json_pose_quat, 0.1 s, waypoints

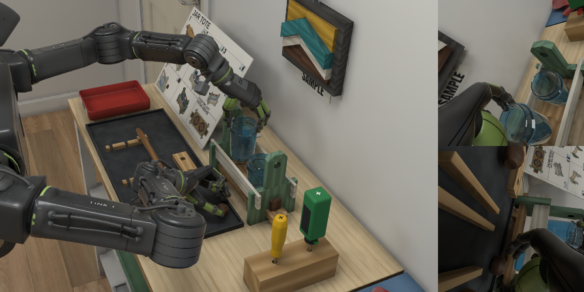R 521 -52 41, 69 -39 -61, 49 87 0, 46, tips 15 17 124, 24 77 125, 6 78 125, -10 40 66, -21 39 60. L 617 59 182, 8 13 -99, -88 48 -1, 59, tips 15 -9 124, 24 -82 125, 6 -83 125, -10 -42 56, -22 -42 51. Base. Camera 167 -993 916, 28 77 -57, 94 -33 2
{"right": {"position": [0.521, -0.052, 0.041], "rotation": [0.427, 0.228, 0.868, -0.113], "gripper": 0.046, "thumb": [0.015, 0.017, 0.124], "index": [0.024, 0.077, 0.125], "middle": [0.006, 0.078, 0.125], "ring": [-0.010, 0.040, 0.066], "little": [-0.021, 0.039, 0.060]}, "left": {"position": [0.617, 0.059, 0.182], "rotation": [0.070, -0.509, 0.857, 0.036], "gripper": 0.059, "thumb": [0.015, -0.009, 0.124], "index": [0.024, -0.082, 0.125], "middle": [0.006, -0.083, 0.125], "ring": [-0.010, -0.042, 0.056], "little": [-0.022, -0.042, 0.051]}, "base": [0.000, 0.000, 0.000]}

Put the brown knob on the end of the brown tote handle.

{"right": {"position": [0.521, -0.052, 0.025], "rotation": [0.428, 0.227, 0.868, -0.112], "gripper": 0.045, "thumb": [0.015, 0.016, 0.124], "index": [0.024, 0.077, 0.126], "middle": [0.007, 0.078, 0.125]}, "left": {"position": [0.617, 0.059, 0.147], "rotation": [0.076, -0.507, 0.858, 0.032], "gripper": 0.044, "thumb": [0.016, -0.030, 0.122], "index": [0.023, -0.071, 0.124], "middle": [0.006, -0.072, 0.123], "ring": [-0.011, -0.043, 0.056], "little": [-0.022, -0.041, 0.051]}}
